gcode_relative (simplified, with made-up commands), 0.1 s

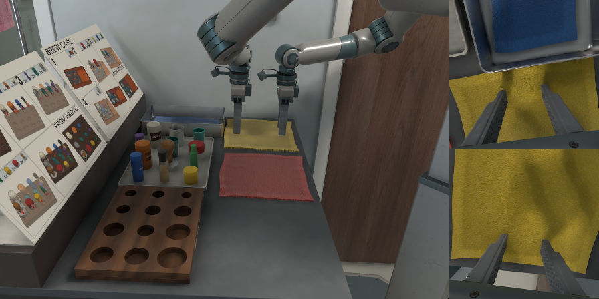R 490 -54 29, 0 0 -100, 72 -70 0, 56. L 601 62 28, 0 0 -100, 72 -69 0, 57. Base. Camera -319 894 571, 68 -57 -46, -64 -77 1

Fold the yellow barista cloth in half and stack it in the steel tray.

T1 G91 G1 X0.4 Y0.5 Z-0.6
T2 G91 G1 X0.7 Y0.4 Z-1.1
